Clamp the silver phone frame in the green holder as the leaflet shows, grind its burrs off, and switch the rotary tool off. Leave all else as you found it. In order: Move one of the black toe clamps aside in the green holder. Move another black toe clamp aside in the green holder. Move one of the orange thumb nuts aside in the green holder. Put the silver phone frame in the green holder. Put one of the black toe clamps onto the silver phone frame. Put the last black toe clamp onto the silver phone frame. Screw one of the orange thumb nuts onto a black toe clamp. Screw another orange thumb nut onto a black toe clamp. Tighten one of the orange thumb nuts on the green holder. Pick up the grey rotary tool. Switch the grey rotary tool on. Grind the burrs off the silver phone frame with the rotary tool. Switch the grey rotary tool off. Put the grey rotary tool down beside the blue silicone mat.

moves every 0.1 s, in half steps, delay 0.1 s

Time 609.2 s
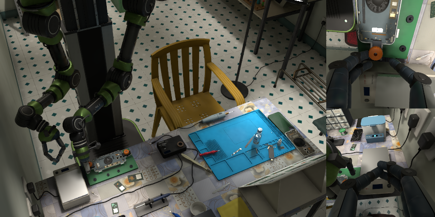C546 R388810471535558426410500457000t500495641i512503646m488503645e381790585 L416834478500600500542500409036t500525646i512468648m488476647e449777570

Rt500500501i500499499m500499499 L568498525i500512498
Rt500515493i500488494m500488494 L543498543i500514497
Rt500526484i500479488m500479488 L509500561m500511498
Rt500524484i500480488m500480488 L456500545i500501500m500513498
Rt500515490i500486492m500486492 L420500510i500498501m500505499
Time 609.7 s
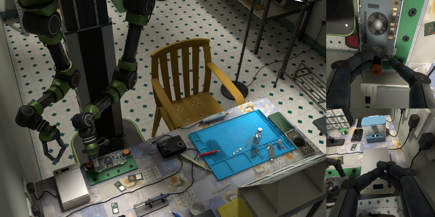C546 R388810471535558426410500457000t500500639i512500644m488500643e381790585 L423834485500600500542500409031t500525645i512479646m488475647e455782577

Rt500507496i500493496m500492496 L434498464i500497501m500501500
Rt500501499i500497499m500497499 L474498433m500499500
Rt500496502i500502502m500502502 L518498448
Rt500492504i500506503m500506503 L550496478m500499500
L561496508
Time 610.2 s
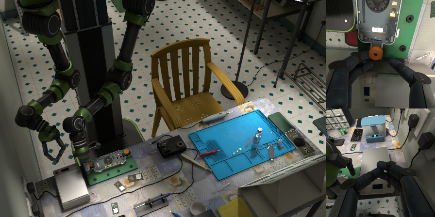C546 R388810471535558426410500457000t500497640i512502645m488501645e381790585 L416834478500600500542500409035t500525645i512469648m488477646e449777570

L568500525i500511498
Rt500499500i500499499m500499499 L543500543i500514498
Rt500514493i500488494m500488494 L510500563i500509498m500510498
Rt500525484i500479488m500479488 L458500547i500502500m500513498
Rt500524484i500480488m500480488 L422500509i500498500m500505499
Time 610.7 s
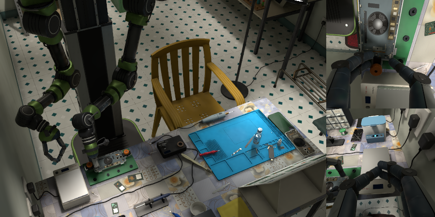C546 R388810471535558426410500457000t500496641i512502644m488502644e381790585 L423834485500600500542500409031t500525645i512479646m488475646e455782577

Rt500515491i500487493m500487493 L436498463m500501500
Rt500507496i500493496m500493496 L474498433t500499500m500499501
Rt500501500i500498499m500498499 L518498448t500496499
Rt500496502i500502501m500502501 L550498478m500499500
Rt500491504i500506503m500506503 L561496508
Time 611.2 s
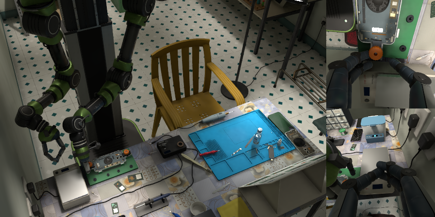C546 R388810471535558426410500457000t500498640i512501644m488501644e381790585 L416834478500600500542500409036t500525645i512469647m488476647e449777570

L568500525i500511499
L543500543i500514498
Rt500500501i500499500m500499500 L510500563m500511498
Rt500515493i500488494m500488494 L457500545i500502500m500513498
Rt500526485i500479488m500479488 L420498510i500498500m500505499
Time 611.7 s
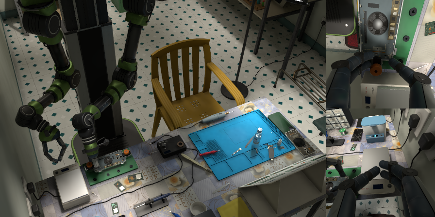C546 R388810471535558426410500457000t500492643i512505646m488505646e381790585 L423834485500600500542500409031t500525645i512479646m488475646e455782577

Rt500524484i500480488m500480488 L436498463m500501500
Rt500515490i500486492m500486492 L474498433t500499500i500498500m500499500
Rt500507496i500492496m500492496 L520498447t500496500m500498501
Rt500501499i500497499m500497499 L550496478t500499500
Rt500496502i500502501m500502501 L562496510
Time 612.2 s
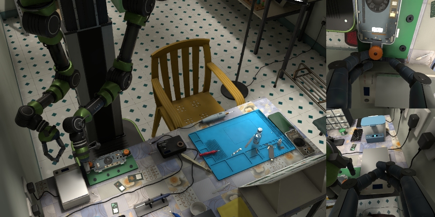C546 R388810471535558426410500457000t500499639i512500644m488500644e381790585 L416834478500600500542500409035t500525646i512469648m488477646e449777570

Rt500492504i500506503m500506503 L565500524i500512499
L530500527i500514498
L486500525m500511498
Rt500499500i500499499m500499499 L462500519i500501499m500514497
Rt500514493i500488494m500488494 Li500498500m500512497
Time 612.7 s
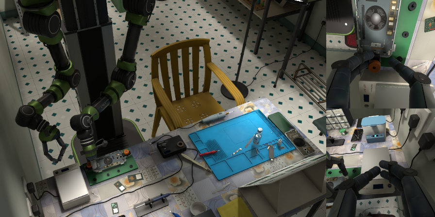C546 R388810471535558426410500457000t500491643i512505647m488505647e381790585 L420834482500600500542500409031t500525645i512479646m488474647e453780575

Rt500525484i500479487m500479487 Lm500506499
Rt500524484i500480488m500480488 Lm500499501
Rt500515491i500487493m500487493 Lm500497501
Rt500507496i500493496m500493496 L501498502
Rt500501499i500497499m500497499 L506498510m500498500
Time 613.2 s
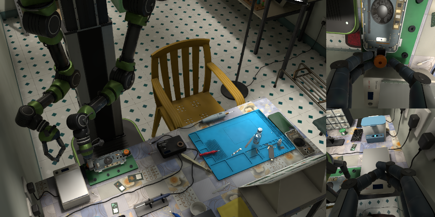C546 R388810471535558426410500457000t500499639i512500643m488500643e381790585 L418834483500600500542500409031t500525645i512477646m488477646e452780575

Rt500496502i500502501m500502501 L516498530
Rt500492504i500506503m500506503 L511498539501498502500
L474498517
L449498479
Rt500500501i500499500m500499500 L462498442
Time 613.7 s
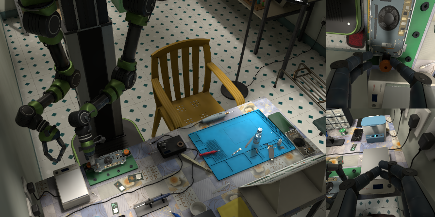C546 R388810471535558426410500457000t500492643i512505646m488505646e381790585 L419834486500600500543500410036t500529646i512477646m488476646e454782578

Rt500514493i500488494m500488494 L496498435t500494499
Rt500525485i500479488m500479488 L534498461
Rt500524484i500479488m500479488 L554498496t500499500
Rt500515490i500486492m500486492 L566498519
Rt500507496i500492496m500492496 L556498534i500512498
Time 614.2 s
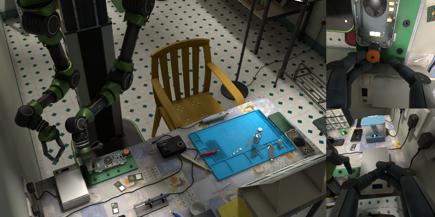C546 R388810471535558426410500457000t500500639i512499643m488499643e381790585 L419834479499600501543501410037t500525645i512467648m488475647e451777570

Rt500501499i500498499m500498499 L528500554i500512498
Rt500496502i500503501m500503501 L483500556i500504500m500512498
Rt500491504i500506503m500506503 L434500530i500500501m500509499
L423498485i500498501m500503500
Rt500493503 L453498445m500499500
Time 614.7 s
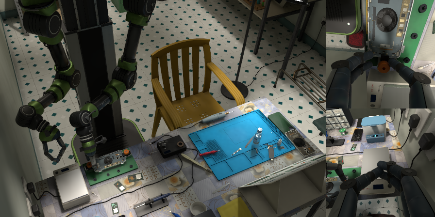C546 R388810471535558426410500457000t500493642i512504646m488504646e381790585 L417834485500600500543500410035t500529646i512477647m488478646e452781576

Rt500500501i500499499m500499499 L495498438i500499500
Rt500515493i500488494m500488494 L537498462
Rt500525484i500479488m500479488 L556498495
Rt500524484i500480488m500480488 L567498519
Rt500515490i500487492m500487492 L554500534i500512498
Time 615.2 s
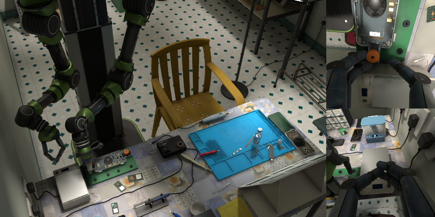C546 R388810471535558426410500457000t500499639i512500644m488500644e381790585 L419834478499600501543501410038t500525646i512466648m488474647e451777571

Rt500507496i500493496m500493496 L528500556i500512497m500506499
Rt500502499i500498499m500498499 L484500558i500504499m500512498
Rt500496502i500502501m500502501 L436498529i500499500m500509499
Rt500492504i500506503m500506503 L423498485m500502500
Rt500492504 L453498445
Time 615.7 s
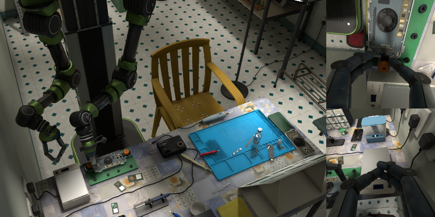C546 R388810471535558426410500457000t500497640i512502644m488502644e381790585 L419834486500600500543500410033t500527646i512477646m488477646e454782578

Rt500493503 L494500436
Rt500499500i500499500m500499500 L536498460m500499500
Rt500515493i500488494m500488494 L556498495
Rt500526485i500479488m500479488 L566498519i500507499
Rt500524485i500480488m500480488 L561500523i500513498
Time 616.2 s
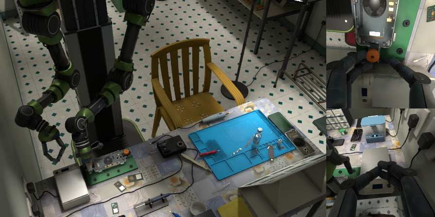C546 R388810471535558426410500457000t500496641i512502645m488502645e381790585 L419834478499600500543501410037t500525646i512466648m488475647e451777570

Rt500514491i500486492m500486492 L548502518i500513498
Rt500507496i500492496m500492496 L529500508i500504499m500512498
Rt500501499i500497499m500497499 Li500499501m500514498
Rt500496502i500502501m500502501 Lm500514498
Rt500492504i500506503m500506503 Lm500514497
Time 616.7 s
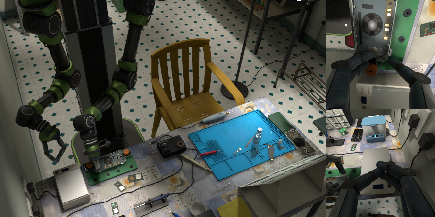C546 R388810471535558426410500457000t500498640i512501644m488501644e381790585 L426834481499600501543501410035t500525646i512477647m488469648e455781575

Ri500505502m500505502 Li500499500m500515497
L499498503m500515497
Rt500501499i500498499m500498499 L486498525m500515496
Rt500515491i500487493m500487493 L468496549m500515496
Rt500526483i500478487m500478487 L439496535m500513496
